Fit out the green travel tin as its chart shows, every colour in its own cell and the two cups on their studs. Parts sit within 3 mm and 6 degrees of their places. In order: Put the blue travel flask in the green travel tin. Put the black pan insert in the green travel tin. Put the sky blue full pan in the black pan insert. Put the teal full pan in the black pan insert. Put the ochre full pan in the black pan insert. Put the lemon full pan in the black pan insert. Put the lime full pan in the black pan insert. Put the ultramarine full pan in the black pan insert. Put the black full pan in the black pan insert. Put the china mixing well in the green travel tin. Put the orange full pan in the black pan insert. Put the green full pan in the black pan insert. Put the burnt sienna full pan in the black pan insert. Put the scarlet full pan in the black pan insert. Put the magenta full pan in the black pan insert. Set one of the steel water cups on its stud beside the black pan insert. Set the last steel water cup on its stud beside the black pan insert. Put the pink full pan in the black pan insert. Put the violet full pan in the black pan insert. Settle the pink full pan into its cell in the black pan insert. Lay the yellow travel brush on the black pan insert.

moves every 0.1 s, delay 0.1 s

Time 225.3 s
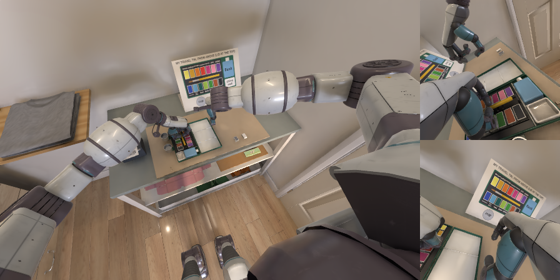C556 R499655387500600500487500599026t524526633i525590635m509555592e611567338 L458675368501600499413500451000t524455633i527432636m509445579e377616262

L500505500
L501505500
hold
L500502500
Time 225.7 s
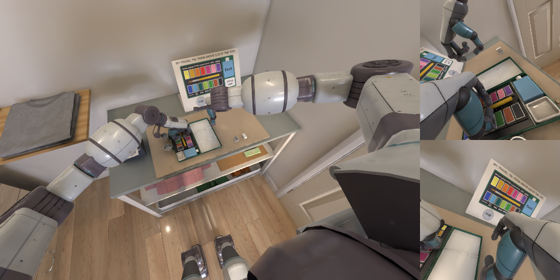C556 R499655387500600500487500599026t524526633i525590635m509555592e611567338 L458677368501600499413500451000t524455633i527432636m509445579e377617262

hold
hold
Lt500498499i500504497m500499500
Lt500499500i500501499
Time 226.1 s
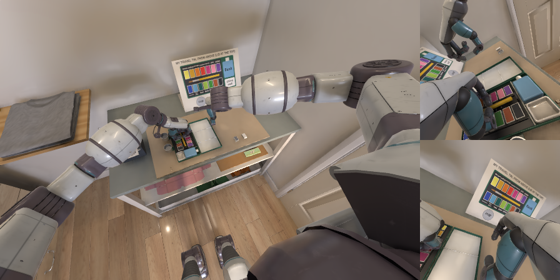C556 R499655387500600500487500599026t524526633i525590635m509555592e611567338 L458677368501600499413500451000t524455633i527432636m509445579e377617262

L500500500t500501500i500499500m500501500
Lm500501500
Lt500501500i500499500
Lt500502500i500498500
